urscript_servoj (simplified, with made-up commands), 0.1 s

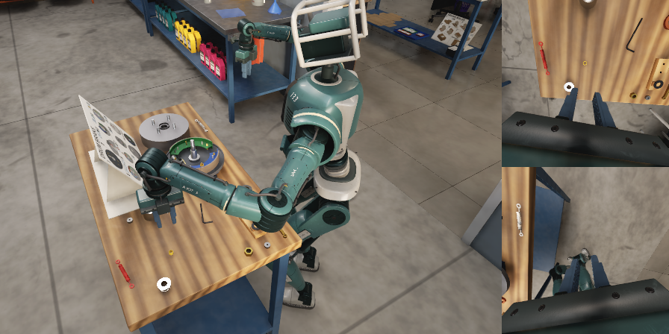R joints 98 75 -79 112 -80 106 -122, 385 -359 204, -1 1 -100, -33 -95 -1, 22. L joints 105 82 -90 87 92 -105 -51, 399 526 196, 0 0 -100, -83 -56 0, 29. Torso joints 384. Base. Camera 38 1076 947, 16 -73 -67, -97 -23 1
right: servoj([1.7032, 1.3078, -1.3826, 1.9502, -1.4037, 1.8498, -2.1375])
right: rq_move(203)
left: servoj([1.8378, 1.4372, -1.5735, 1.5252, 1.6004, -1.8335, -0.8831])
left: rq_move(188)
set_torso([0.384])
set_base([0.000, 0.000, 0.0000])

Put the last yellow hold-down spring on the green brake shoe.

right: servoj([1.7058, 1.3054, -1.3812, 1.9556, -1.4019, 1.8535, -2.1298])
left: servoj([1.8375, 1.4430, -1.5735, 1.5251, 1.6007, -1.8309, -0.8880])
set_base([0.004, -0.006, -0.0405])
